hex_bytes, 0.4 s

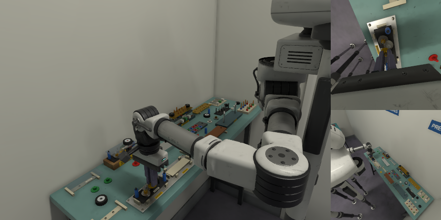R -67 495 590, 0 100 0, -78 0 63, 9. Base. Camera 1347, -2 39 92, 100 5 0

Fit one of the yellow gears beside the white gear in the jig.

80080181B800800800C86800800800
